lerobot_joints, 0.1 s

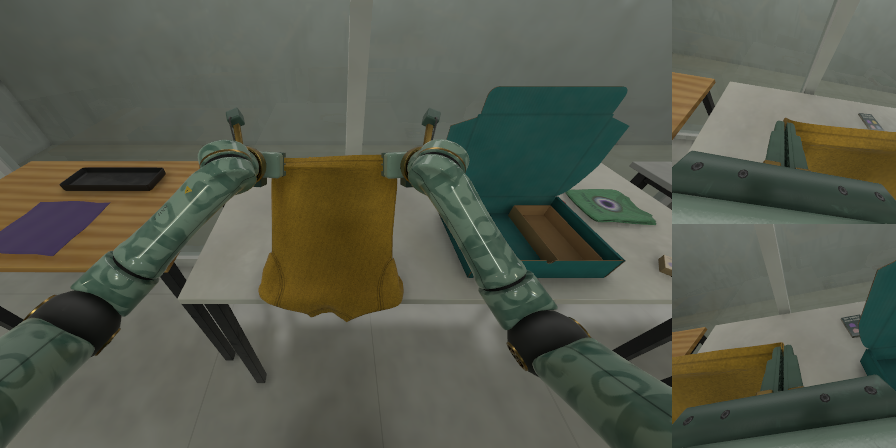R joints 51 12 -28 94 28 -79 48, 692 -142 283, 90 10 -42, 11 -99 1, 3. L joints 58 23 -42 94 33 -76 60, 694 151 283, 90 -10 -42, -11 -99 -1, 2. Torso joints 343. Base. Head 0 43. Camera 147 0 585, 73 0 -68, 0 -100 0
{"right_j1.pos": 50.8, "right_j2.pos": 12.1, "right_j3.pos": -28.2, "right_j4.pos": 93.8, "right_j5.pos": 27.9, "right_j6.pos": -79.1, "right_j7.pos": 48.0, "right_grip.pos": 2, "left_j1.pos": 57.7, "left_j2.pos": 22.9, "left_j3.pos": -41.5, "left_j4.pos": 93.9, "left_j5.pos": 33.4, "left_j6.pos": -76.0, "left_j7.pos": 59.7, "left_grip.pos": 2, "t1.pos": 343.2, "forward.pos": 0.0, "left.pos": 0.0, "turn_left.pos": 0.0, "pan.pos": 0.0, "tilt.pos": 42.9}

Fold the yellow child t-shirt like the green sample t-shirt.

{"right_j1.pos": 52.9, "right_j2.pos": 11.6, "right_j3.pos": -29.5, "right_j4.pos": 85.6, "right_j5.pos": 24.8, "right_j6.pos": -71.1, "right_j7.pos": 46.0, "right_grip.pos": 1, "left_j1.pos": 59.2, "left_j2.pos": 20.6, "left_j3.pos": -43.2, "left_j4.pos": 85.5, "left_j5.pos": 29.6, "left_j6.pos": -68.3, "left_j7.pos": 57.8, "left_grip.pos": 1, "t1.pos": 342.8, "forward.pos": -0.1, "left.pos": 0.0, "turn_left.pos": 0.0, "pan.pos": 0.0, "tilt.pos": 42.9}
